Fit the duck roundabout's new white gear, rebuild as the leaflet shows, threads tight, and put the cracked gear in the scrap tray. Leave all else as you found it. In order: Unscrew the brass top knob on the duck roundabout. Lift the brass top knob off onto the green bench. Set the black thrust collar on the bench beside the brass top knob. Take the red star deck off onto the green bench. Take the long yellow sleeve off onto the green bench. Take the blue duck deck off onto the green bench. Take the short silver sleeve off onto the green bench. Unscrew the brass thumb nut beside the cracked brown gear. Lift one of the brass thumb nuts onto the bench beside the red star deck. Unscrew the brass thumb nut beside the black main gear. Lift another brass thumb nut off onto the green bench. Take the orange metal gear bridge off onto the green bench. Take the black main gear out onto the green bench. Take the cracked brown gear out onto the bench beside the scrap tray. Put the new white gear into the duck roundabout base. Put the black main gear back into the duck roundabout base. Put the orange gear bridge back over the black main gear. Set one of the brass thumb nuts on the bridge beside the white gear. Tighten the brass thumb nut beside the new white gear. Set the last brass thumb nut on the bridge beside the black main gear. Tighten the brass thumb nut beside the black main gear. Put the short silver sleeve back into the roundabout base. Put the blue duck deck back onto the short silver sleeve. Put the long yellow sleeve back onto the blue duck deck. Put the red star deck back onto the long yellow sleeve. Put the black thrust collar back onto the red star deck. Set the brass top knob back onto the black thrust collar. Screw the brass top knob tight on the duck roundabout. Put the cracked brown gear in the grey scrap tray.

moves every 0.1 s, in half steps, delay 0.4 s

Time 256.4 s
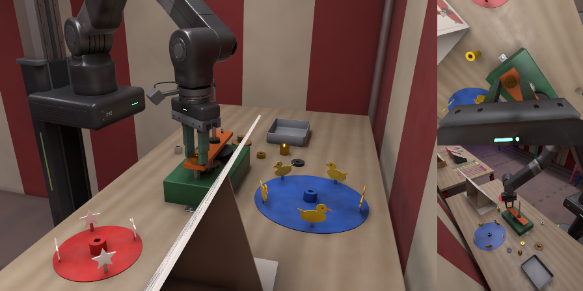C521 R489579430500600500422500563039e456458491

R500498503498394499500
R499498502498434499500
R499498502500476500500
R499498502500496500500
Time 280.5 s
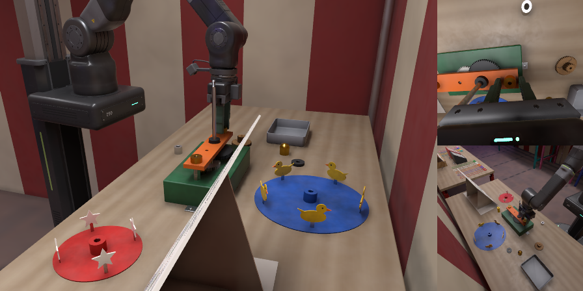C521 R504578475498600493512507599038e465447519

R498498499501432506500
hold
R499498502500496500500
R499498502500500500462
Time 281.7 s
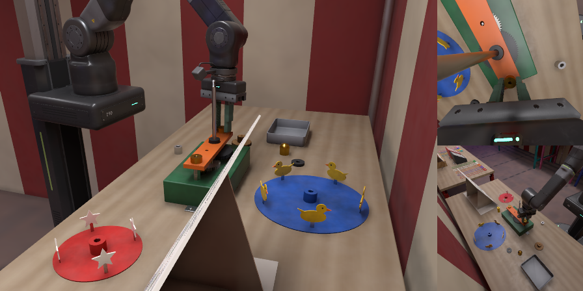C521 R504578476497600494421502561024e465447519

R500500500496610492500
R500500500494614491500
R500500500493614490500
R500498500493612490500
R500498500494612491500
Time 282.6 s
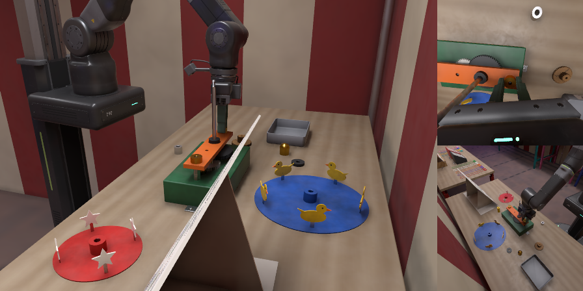C521 R504578476498600495535506594024e465447519

R499498502496612492500
R499498502496612492500
R499498502498614493500
R499500502497614490500
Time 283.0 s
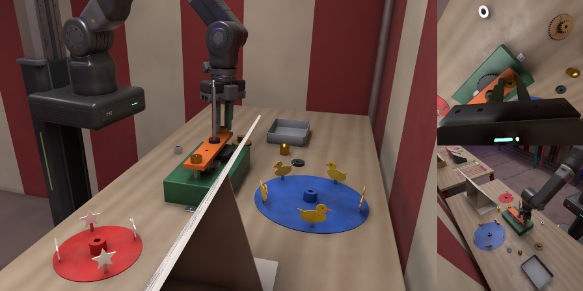C521 R504578476498600494593504537024e465447519

R500500500497614490500
R500498500497614490500
R500498500496614489500
R500498500493614490500
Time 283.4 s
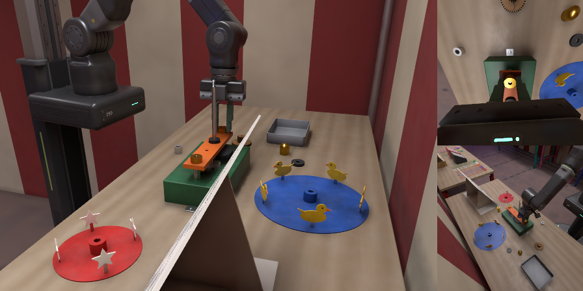C521 R504578476497600494590500456024e465447519

R500498500494606491500
R500498500495566494500
R500498500495524496500
R500498500496504499500
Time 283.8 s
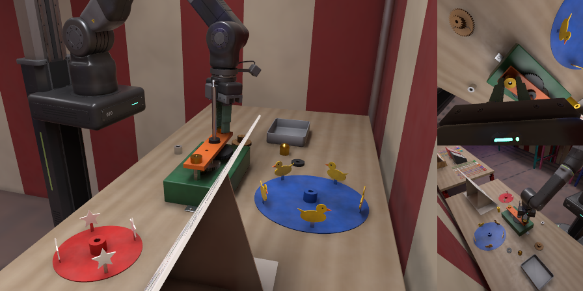C521 R504578476497600495527496404024e465447519

hold
hold
R500498500496500499514
hold
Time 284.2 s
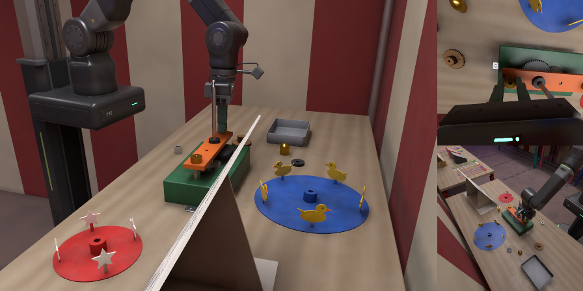C521 R504579476498600495487495401024e465447518

hold
hold
R497500500499492502500
R497500500500454503500
R499498502501412506500
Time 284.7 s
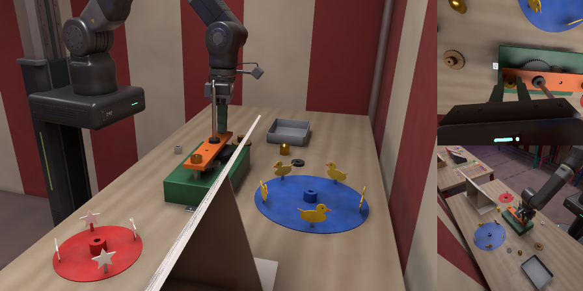C521 R504578475498600494487494401038e465447519

R499498502502390507500
R499498502502386507500
R497500500502386507500
R497498500501388508500
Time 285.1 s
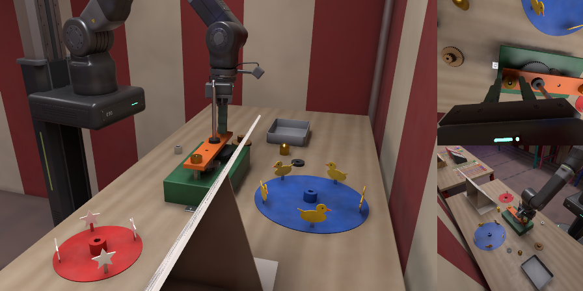C521 R504579475498600494510494401038e465447519

R499498502501388508500
R499498502502386507500
R499500502502386507500
R497500500501386508500
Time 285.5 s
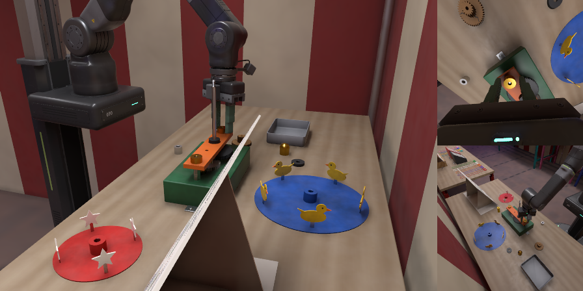C521 R504579475498600493580498440038e465447519

R499498502501386508500
R499498502504388508500
R499498502504388508500
R497500500501386508500
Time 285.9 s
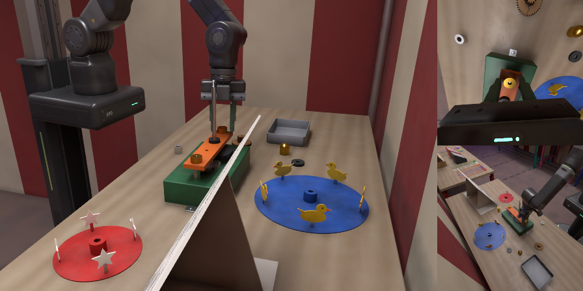C521 R504579476498600493598503519038e465447519

R499498502501386508500
R499498502502386507500
R500498500502388507500
R498498499502388507500
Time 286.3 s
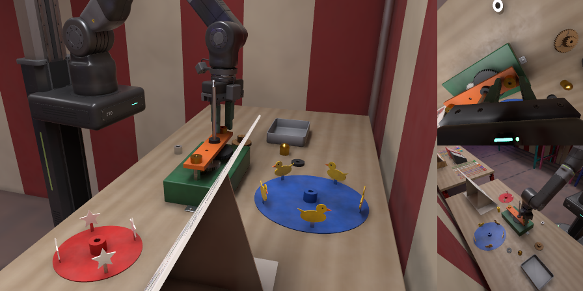C521 R504579476498600494551506586038e465447519

R499498502502386507500
R497500500502394507500
R499500502501432506500
hold
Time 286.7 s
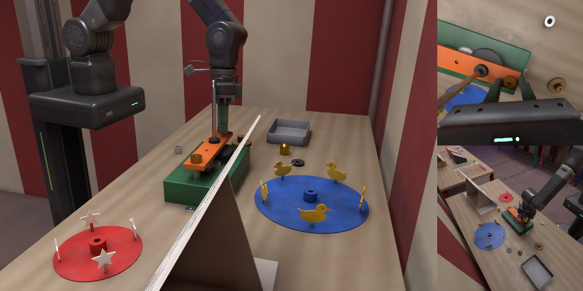C521 R504578476498600493471506596038e465447519

R499498502
R497498500498500499462
hold
hold
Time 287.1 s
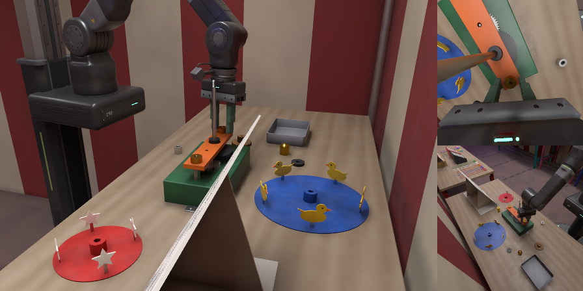C521 R504579476498600494421502561038e465447519

hold
R500498500500508500500
R500498500500546497500
R500498500498588493500
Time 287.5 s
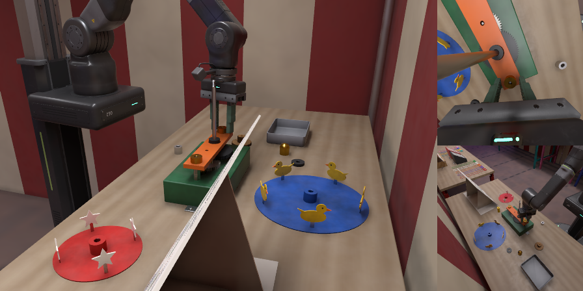C521 R504579476498600493421503561026e465447519

R500498500497610490500
R500498500496614489500
R500498500494614491500
R500498500493614492500
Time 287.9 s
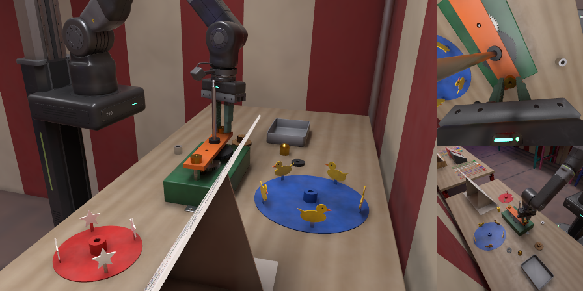C521 R504579476497600494436503577025e465447519

R500498500493614492500
R500498500495612494500
R500498500495612494500
R499498502496614492500
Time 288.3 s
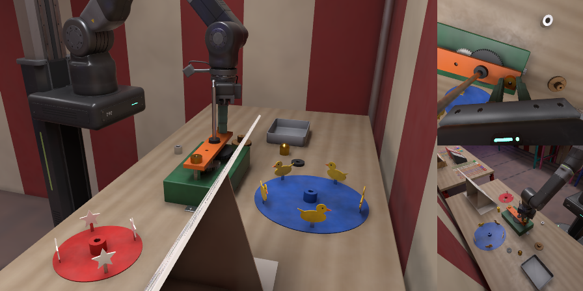C521 R504579476498600495515505599025e465447519

R499498502496614492500
R499498502498614493500
R500498500498612493500
R500500500499612492500
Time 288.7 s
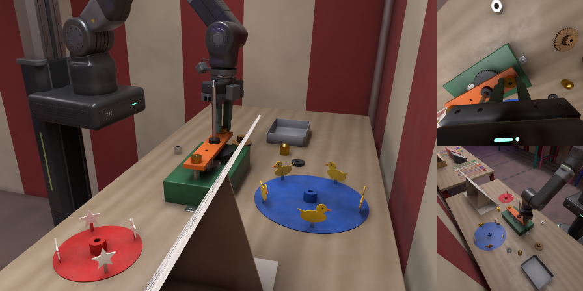C521 R504579476498600493583505555025e465447519

R500500500497614490500
R500500500496614492500
R500498500496614492500
R500498500496614489500
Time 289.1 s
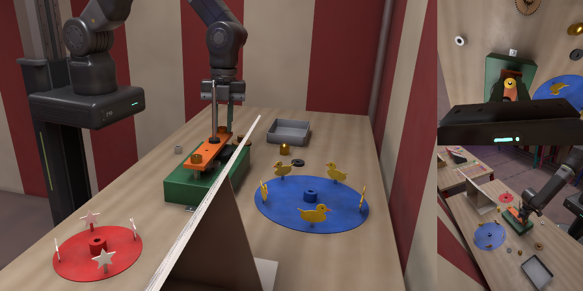C521 R504579476497600494597501476024e465447519

R500498500493614490500
R500500500493606492500
R500500500494566495500
R500498500495524496500
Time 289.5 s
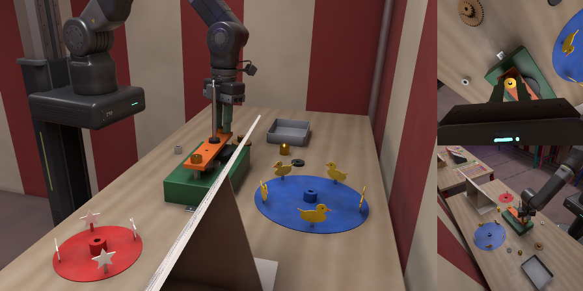C521 R504579476497600495547497412024e465447518

hold
hold
R500498500497500500514
hold
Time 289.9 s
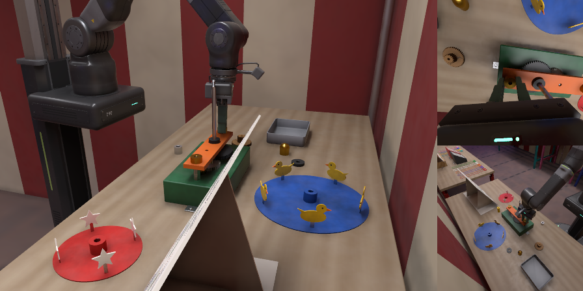C521 R504579476498600495488495401024e465447518

hold
hold
R496500502497492500500
R496500502500452503500
R499498502501412506500
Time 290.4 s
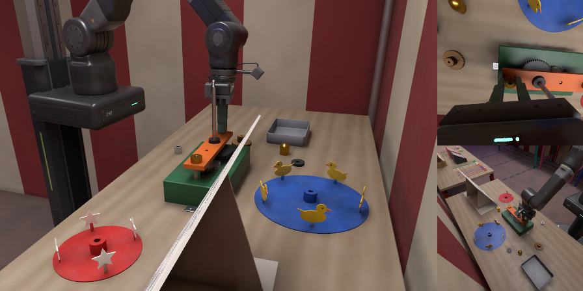C521 R504579475498600495487494401038e465447519

R500498500502392507500
R499498502501386508500
R497500500501386508500
R497498500502386507500
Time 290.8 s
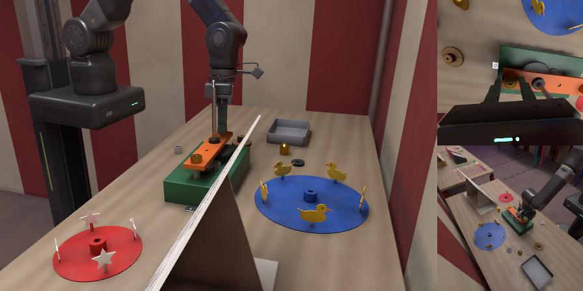C521 R504579476498600494510494401038e465447519

R497498500504386508500
R499498502502388507500
R499500502502388507500
R499498502501386508500
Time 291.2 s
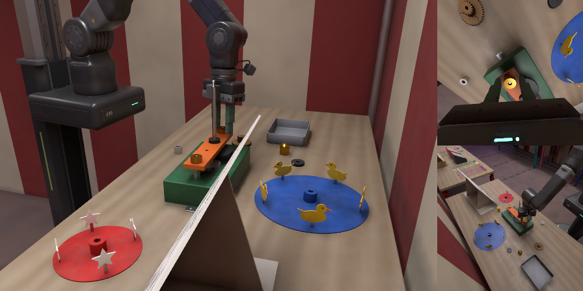C521 R504579476498600493580498440038e465447519

R499498502501386508500
R499498502502386507500
R498500499502388507500
R498500499501388508500
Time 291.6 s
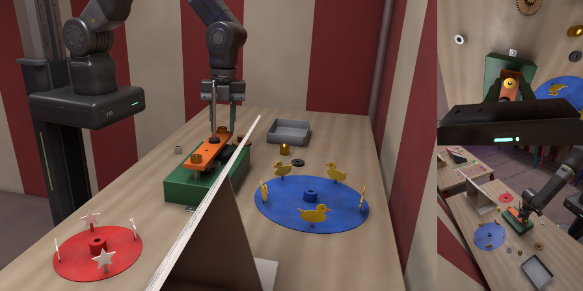C521 R504579476498600493598503519038e465447519

R499498502501386508500
R499498502501386508500
R499498502502386507500
R499500502504386508500
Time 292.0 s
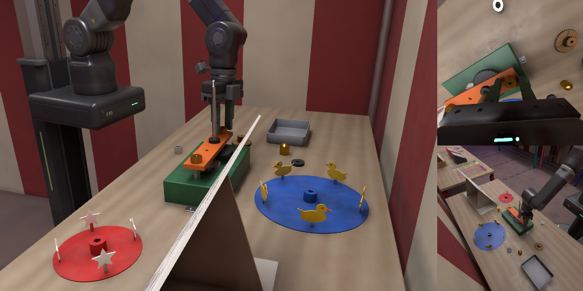C521 R504579475498600493552507585038e465447519

R497498500501388508500
R497498500501396508500
R499498502502432504500
hold
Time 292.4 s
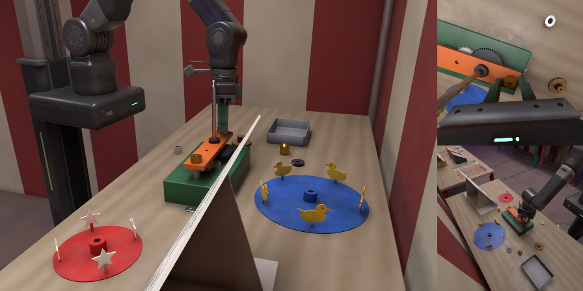C521 R504579476498600493470506595038e465447519

R499498502500496500500
R499498502500500500462
hold
hold
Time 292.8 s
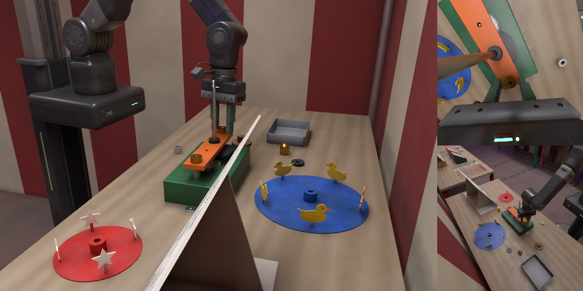C521 R504579476498600494421502561038e465447519

hold
R500500500498508499500
R500500500498546496500
R500500500498588493500
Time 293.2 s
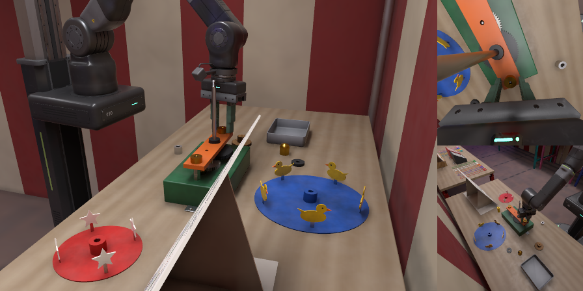C521 R504579476498600494421502561025e465447519

R500500500496610492500
R500500500494614491500
R500500500494614491500
R500500500493612492500
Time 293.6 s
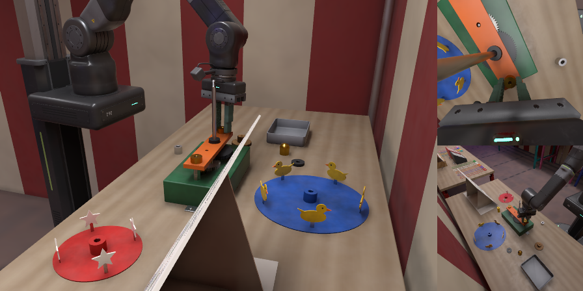C521 R504579476497600494437502577025e465447519

R498500499493612492500
R499500502493614492500
R499498502495614494500
R499498502498614493500
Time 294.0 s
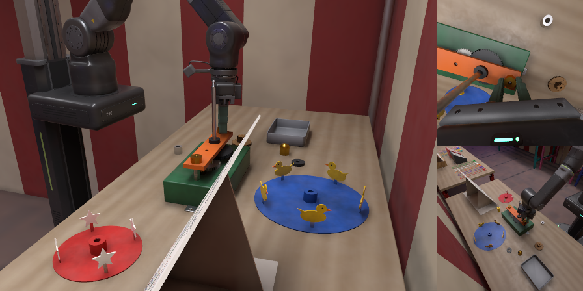C521 R504579476498600495515505599025e465447518

R499498502498614493500
R499500502496614492500
R499500502496614492500
R499500502497612490500
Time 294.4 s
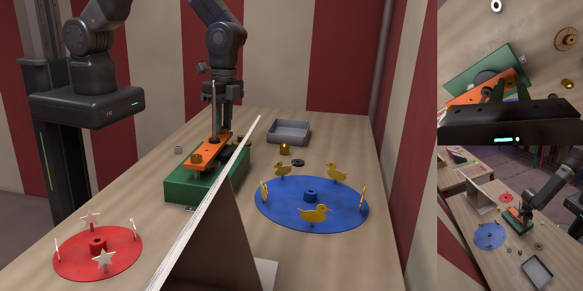C521 R504579475498600493583506555025e465447519

R499500502497612490500
R499500502497614490500
R500498500497614490500
R500498500496614489500
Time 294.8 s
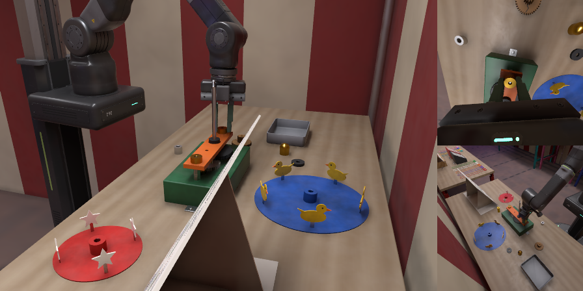C521 R504579475497600493597501475025e465447519

R500498500494614491500
R500498500493606492500
R500498500494566495500
R500498500495524496500
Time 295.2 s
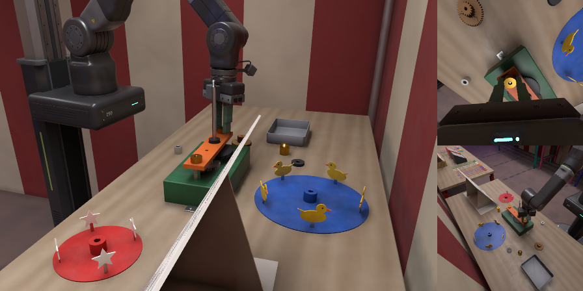C521 R504579476497600495547497412024e465447518

hold
R500498500497500500500
hold
R500498500497500500514
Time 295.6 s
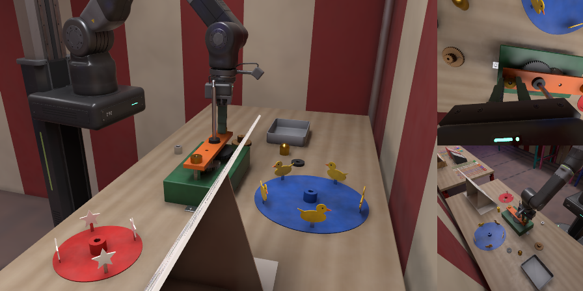C521 R504579476498600495488494401024e465447519

hold
hold
hold
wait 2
R499500502499492502500
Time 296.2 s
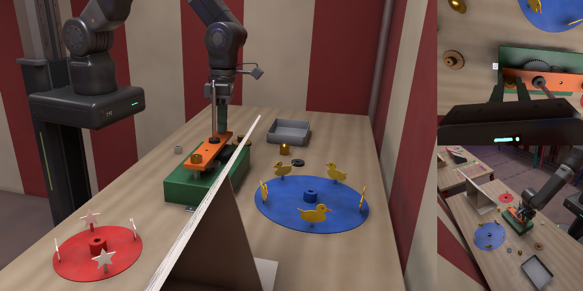C521 R504579476498600494487494401026e465447519

R499500502500454503500
R499498502502412507500
R497498500502390507500
R497498500502386507500
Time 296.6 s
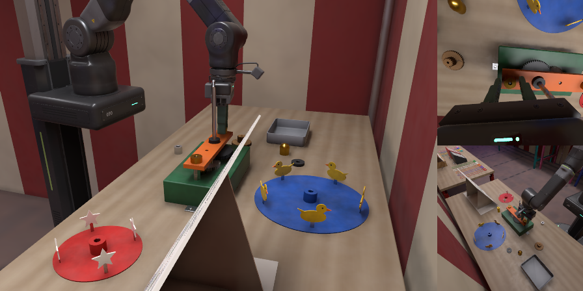C521 R504579475498600493488493401038e465447519

R497498500502388507500
R499498502501388508500
R499500502501386508500
R499500502502386507500
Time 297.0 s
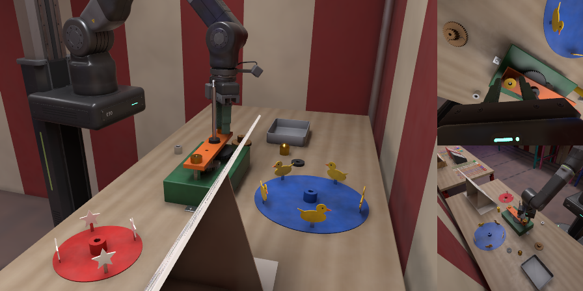C521 R504579476498600493549495413038e465447519

R497500500504386508500
R497498500501386508500
R499498502501388508500
R499498502502388507500
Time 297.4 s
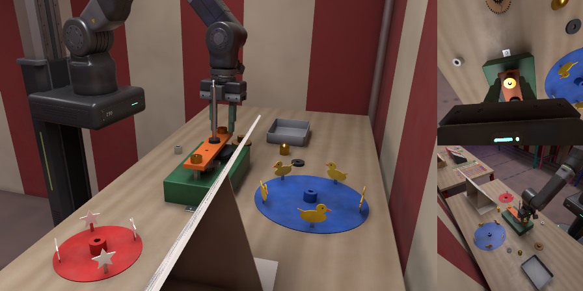C521 R504579476498600493598500478038e465447519

R500498500504386508500
R500498500501386508500
R499500502501386508500
R499500502502386507500
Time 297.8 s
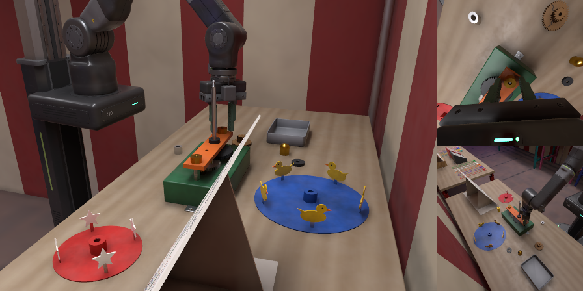C521 R504579476498600493582506557038e465447519

R497498500502388507500
R497498500502388507500
R499498502501386508500
R499498502501394508500
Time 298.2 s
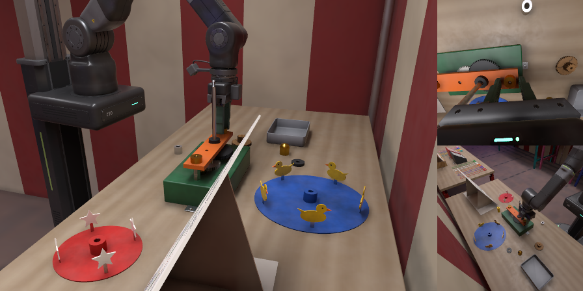C521 R504579476498600493512507599038e465447519

R499498502502432504500
hold
hold
R499500502500500500462
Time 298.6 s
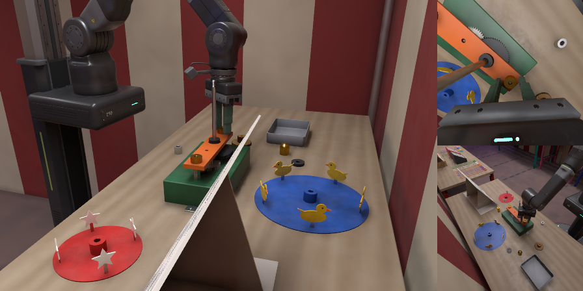C521 R504579476498600493435504576038e465447519

hold
hold
hold
hold
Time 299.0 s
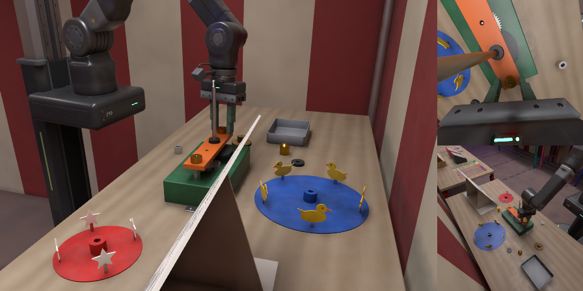C521 R504579476498600494421502561038e465447519

hold
R500498500498508499500
R500498500498548496500
R500498500498588493500
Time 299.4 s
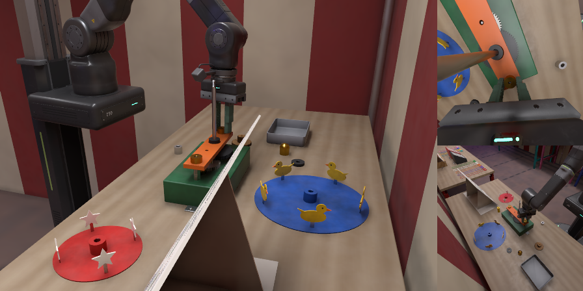C521 R504579476498600494421502561025e465447519

R500498500496608492500
R500498500494612491500
R500498500494614491500
R500498500493614492500
R499498502493614492500
